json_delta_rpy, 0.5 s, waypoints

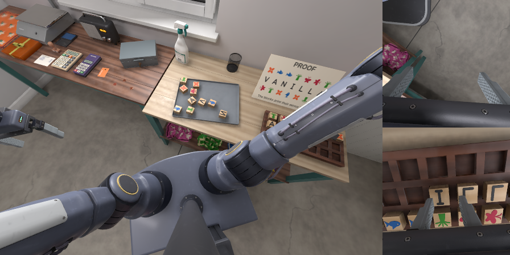R 142 -632 75, 0 0 -100, 59 81 0, 42. L 289 411 295, 0 0 -100, 0 100 0, 110. Base. Head -14 66. Camera 28 -16 709, 40 -10 -91, -25 -97 0

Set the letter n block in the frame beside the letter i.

{"right": {"position": {"x": 99.2, "y": 155.2, "z": 4.2}, "rotation": {"roll": 0.2, "pitch": 0.0, "yaw": 0.2}, "grip": 0.45}, "left": {"position": {"x": 0.0, "y": 0.1, "z": -0.1}, "rotation": {"roll": -0.1, "pitch": 0.0, "yaw": 0.0}}}
